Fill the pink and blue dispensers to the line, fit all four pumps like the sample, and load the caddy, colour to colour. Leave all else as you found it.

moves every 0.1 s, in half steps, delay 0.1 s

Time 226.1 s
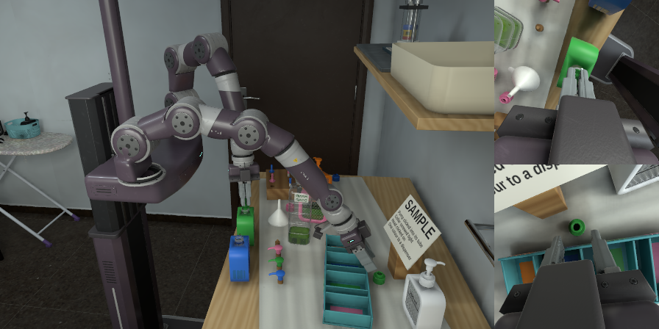C524 R582670462553584489479500402044e500575476 L494653517503598483401500487007e471533549

hold
hold
hold
hold
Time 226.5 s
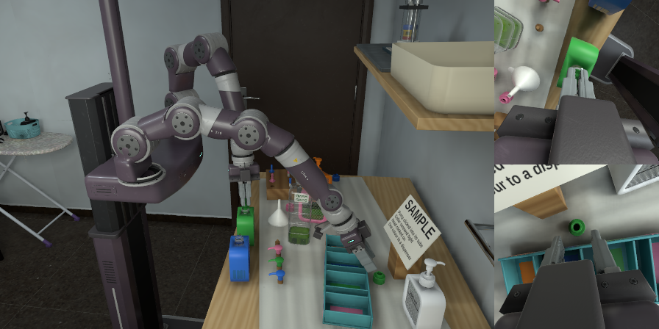C524 R582670462553584489479500402044e500575476 L494653517502598483401500487007e471533549

hold
hold
hold
hold
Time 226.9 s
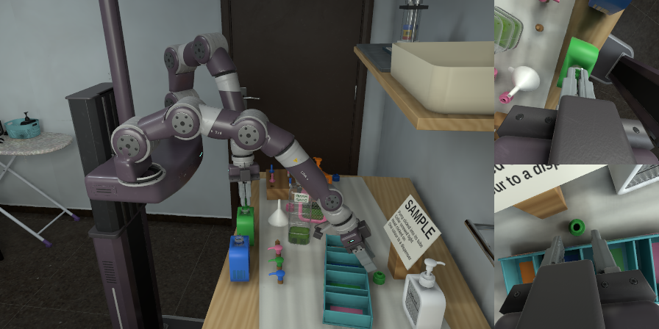C524 R582670462553584489479500402044e500575476 L494653517503598483401500487007e471533549

hold
hold
hold
hold
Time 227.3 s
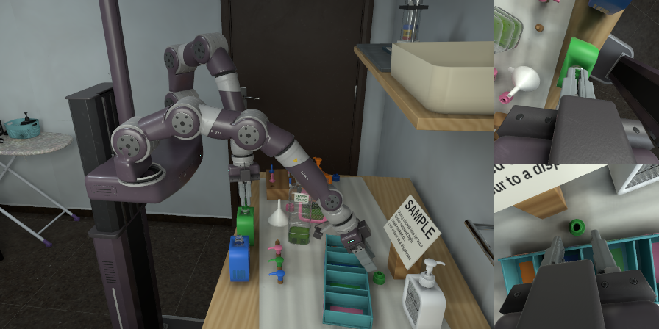C524 R582670462553584489479500402044e500575476 L494653517503598483401500487007e471533549

hold
hold
hold
hold
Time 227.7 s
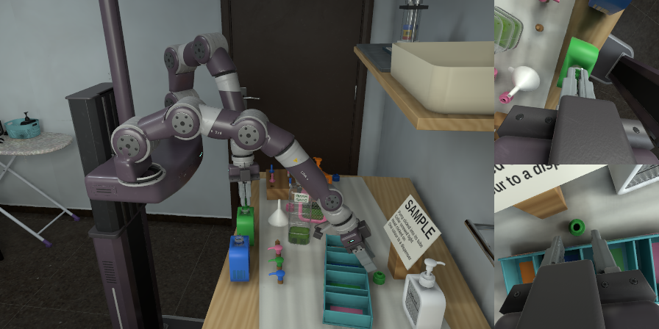C524 R582670462553584489479500402044e500575476 L494653517503598483401500487007e471533549

hold
hold
hold
hold
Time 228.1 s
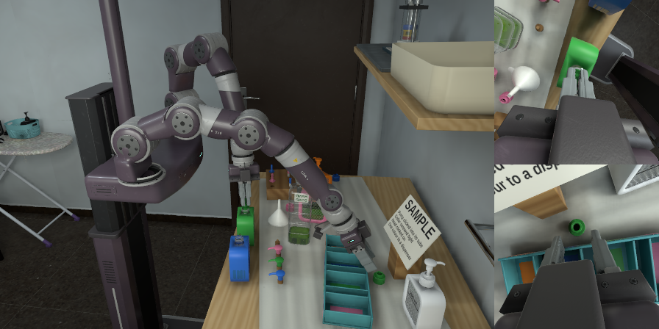C524 R582670462553584489479500402044e500575476 L494653517502598483401500487007e471533549

hold
hold
hold
hold
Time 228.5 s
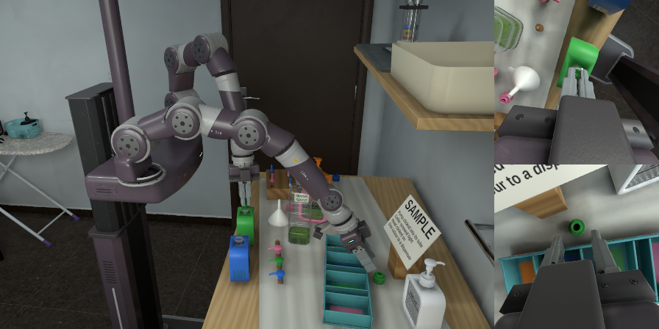C524 R582670462553584489479500402044e500575476 L494653517502598483401500487007e471533549

hold
hold
hold
hold
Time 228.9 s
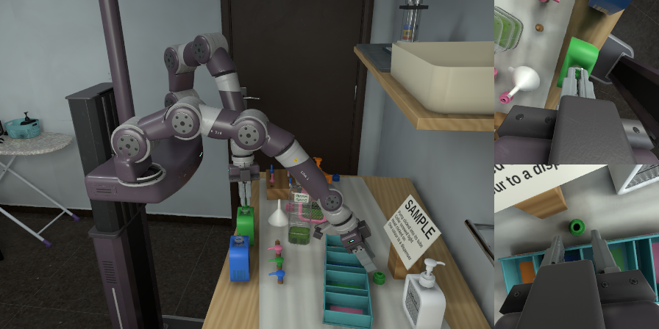C524 R582670462553584489479500402044e500575476 L494653517502598483401500487007e471533549

hold
hold
hold
hold
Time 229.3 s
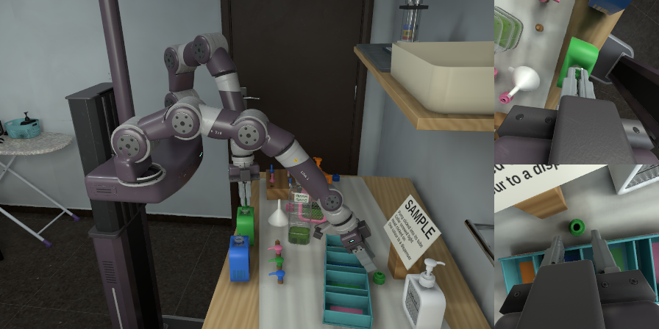C524 R582670462553584489479500402044e500575476 L494653517502598483401500487007e471533549

hold
hold
hold
hold
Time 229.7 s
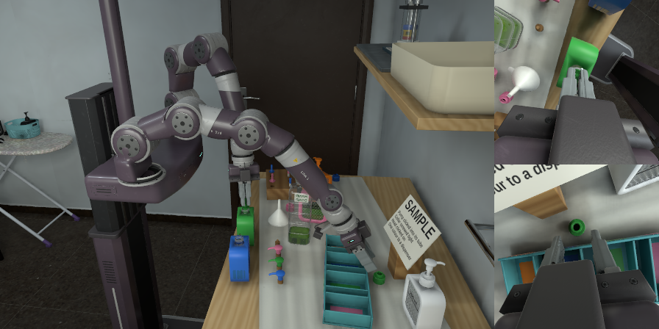C524 R582670462553584489479500402044e500575476 L494653517502598483401500487007e471533549

hold
hold
hold
hold
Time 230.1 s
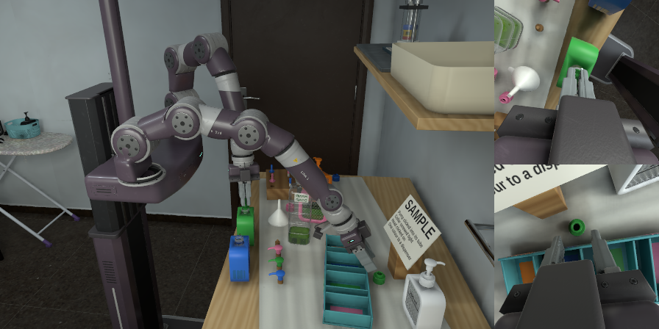C524 R582670462553584489479500402044e500575476 L494653517502598483401500487007e471533549

hold
hold
hold
hold
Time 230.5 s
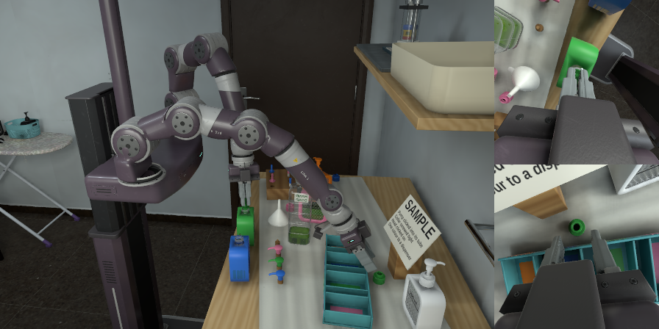C524 R582670462553584489479500402044e500575476 L494653517502598483401500487007e471533549

hold
hold
hold
hold
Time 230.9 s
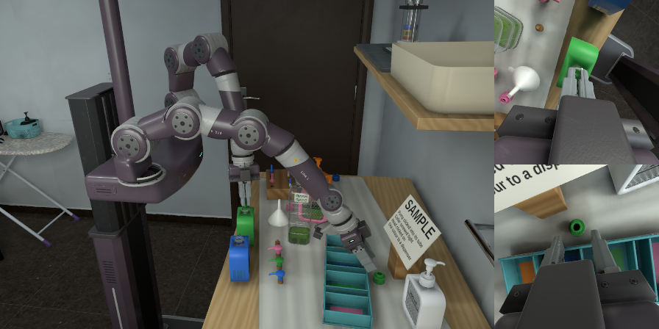C524 R582670462553584489479500402044e500575476 L494653517502598483401500487007e471533549

hold
hold
hold
hold
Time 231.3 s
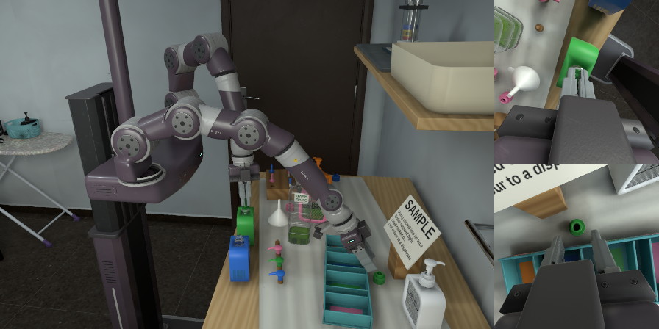C524 R582670462553584489479500402044e500575476 L494653517502598483401500487007e471533549

hold
hold
hold
hold
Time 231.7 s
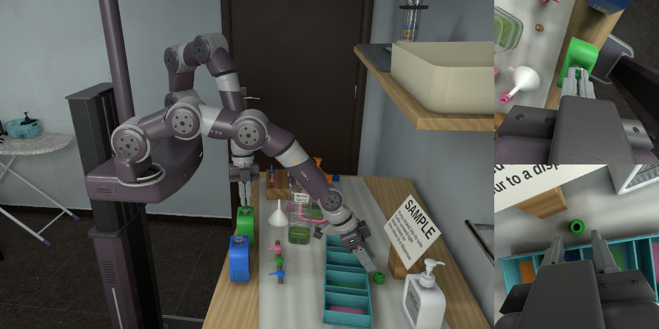C524 R582670462553584489479500402044e500575476 L494653517502598483401500487007e471533549

hold
hold
hold
hold
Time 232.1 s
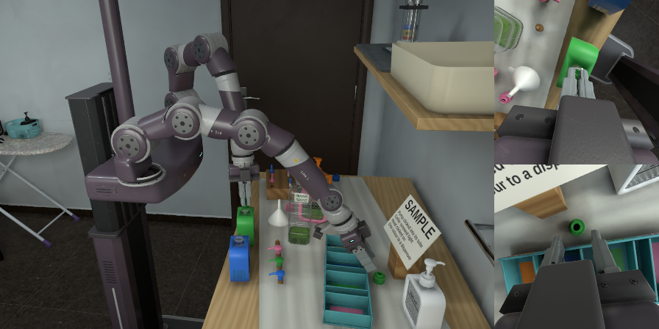C524 R582670462553584489479500402044e500575476 L494653517502598483401500487007e471533549

hold
R500500500
R512516498
R524532497
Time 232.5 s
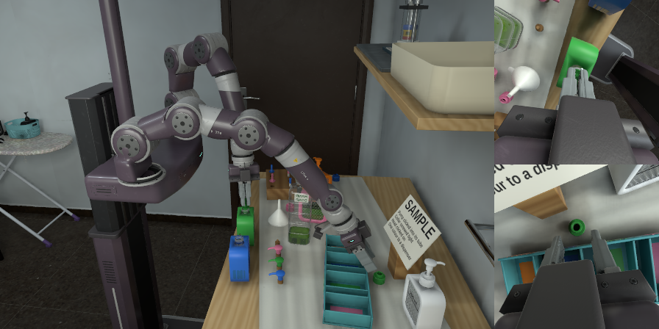C524 R582671462553584489479500402044e500575476 L494653517502598483401500487007e471533549

R528540497
R524536497
R516526496
R510516498
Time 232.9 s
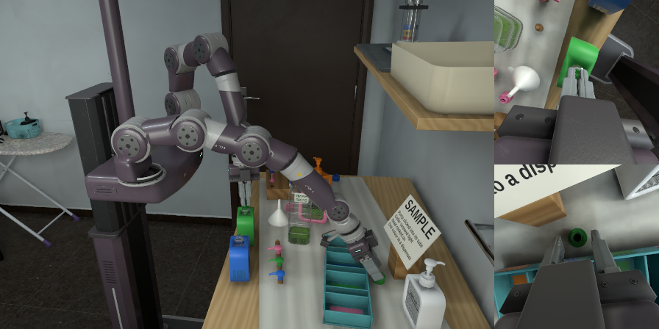C524 R588678461553584489479500402044e502587476 L494653517502598483401500487007e471533549

R506510500
R504506500
hold
hold
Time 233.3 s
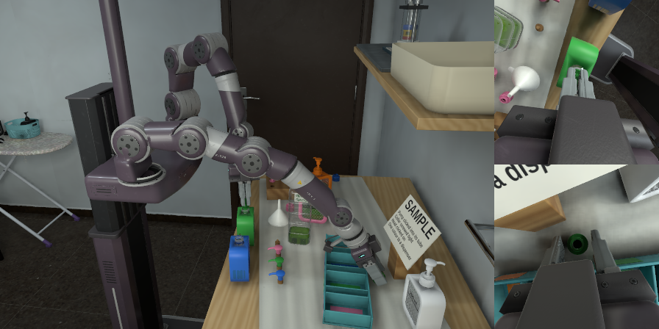C524 R590681460553584489479500402044e502594476 L494653517503598483401500487007e471533549

hold
R498498502500500500460
R498498502500500500460
R498498502500500500469
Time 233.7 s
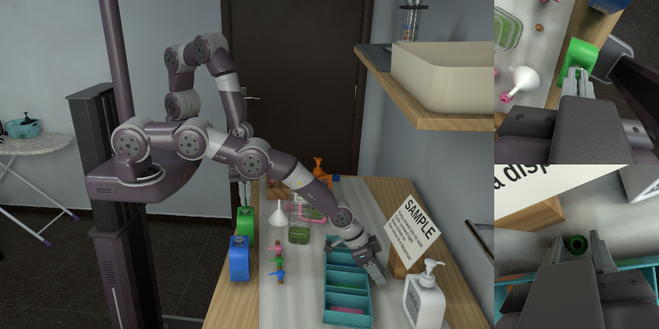C524 R590681460553584489479500402031e502594476 L494653517502598483401500487007e471533549

hold
hold
hold
hold
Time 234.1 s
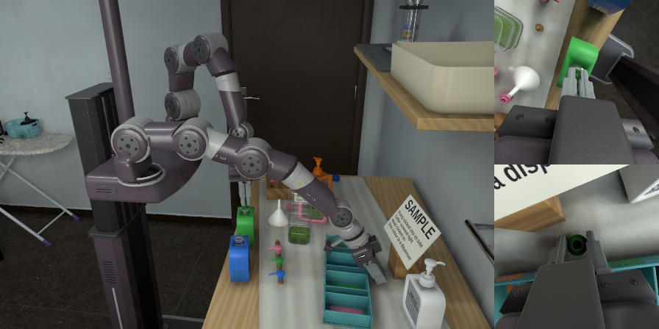C524 R590681460553584489479500402031e502594476 L494653517502598483401500487007e471533549

hold
hold
hold
hold
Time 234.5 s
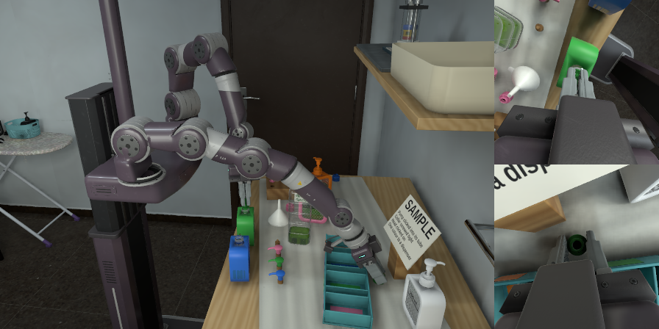C524 R590681460553584489479500402031e502594476 L494653517502598483401500487007e471533549

hold
hold
hold
hold
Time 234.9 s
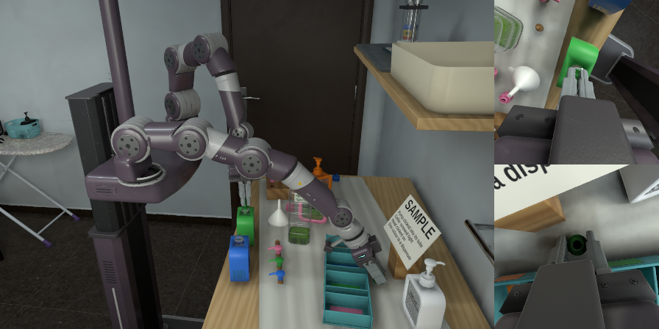C524 R590681460553584489479500402031e502594476 L494653517502598483401500487007e471533549

hold
hold
hold
hold
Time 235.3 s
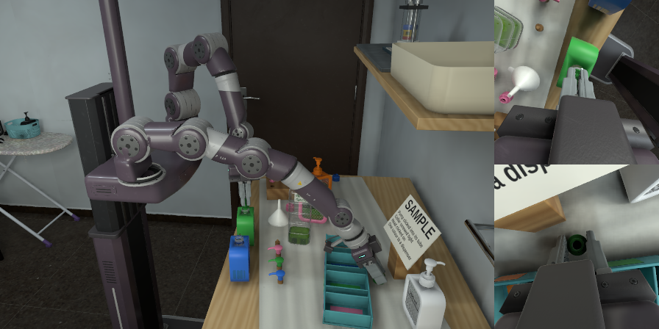C524 R590681460553584489479500402031e502594476 L494653517502598483401500487007e471533549

hold
hold
hold
hold
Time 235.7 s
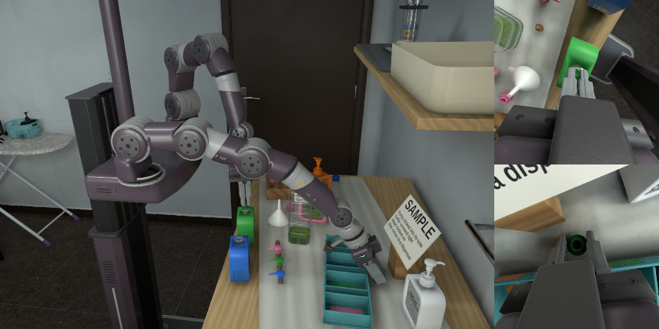C524 R590681460553584489479500402031e502594476 L494653517502598483401500487007e471533549

hold
hold
hold
hold
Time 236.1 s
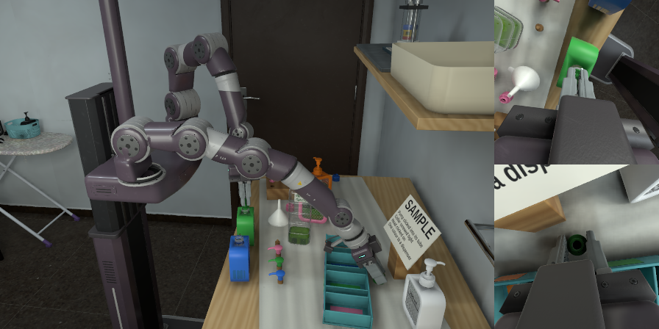C524 R590681460553584489479500402031e502594476 L494653517502598483401500487007e471533549

hold
hold
hold
hold
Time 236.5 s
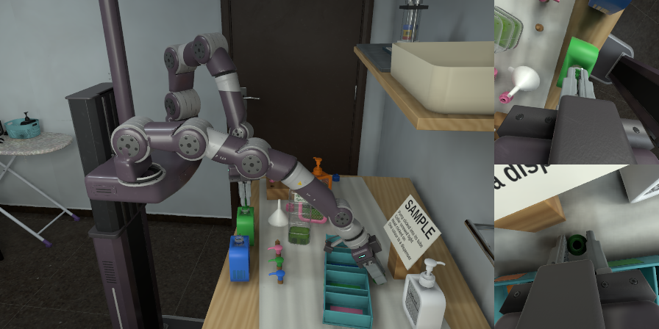C524 R590681460553584489479500402031e502594476 L494653517502598483401500487007e471533549

hold
hold
hold
hold
